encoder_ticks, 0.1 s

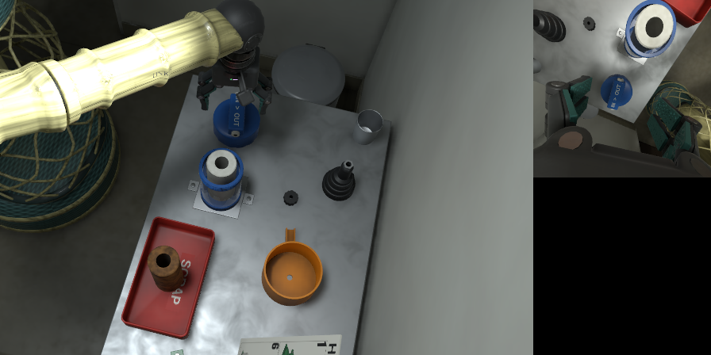R joints 117 29 61 98 -68 -73 -48, 757 -58 198, 0 0 -100, -95 -32 0, 98. Torso joints 668. Base. Camera 961 -616 1213, -8 39 -92, 93 36 7
3383,2373,2743,3166,1277,1218,1499,98,668,0,0,2048

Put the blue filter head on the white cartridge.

3358,2340,2740,3169,1262,1249,1533,98,668,0,0,2048
